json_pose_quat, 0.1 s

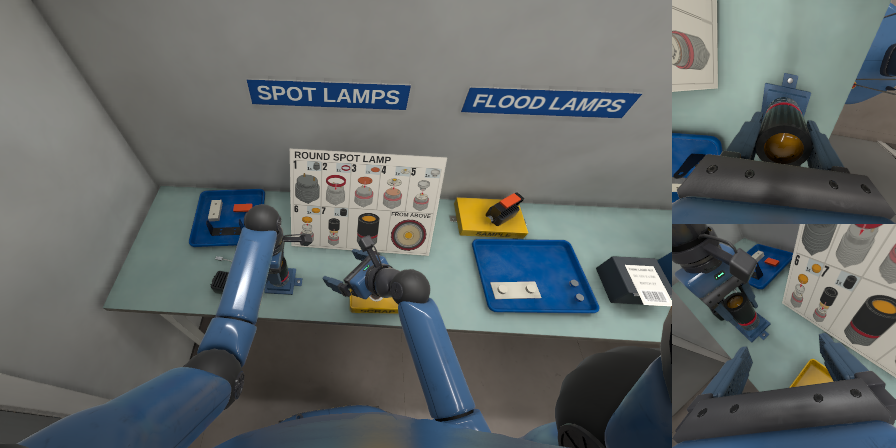R 473 -77 149, 60 48 -64, 62 -78 0, 94. L 529 95 76, -1 1 -100, -99 17 1, 58. Base. Camera 101 -9 887, 56 -7 -82, -13 -99 0
{"right": {"position": [0.473, -0.077, 0.149], "rotation": [0.141, -0.856, -0.299, -0.398], "gripper": 0.094}, "left": {"position": [0.529, 0.095, 0.076], "rotation": [0.001, 0.644, -0.765, -0.004], "gripper": 0.058}, "base": [0.000, 0.000, 0.000]}

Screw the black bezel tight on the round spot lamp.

{"right": {"position": [0.473, -0.077, 0.148]}, "left": {"rotation": [0.001, 0.646, -0.763, -0.004], "gripper": 0.020}}
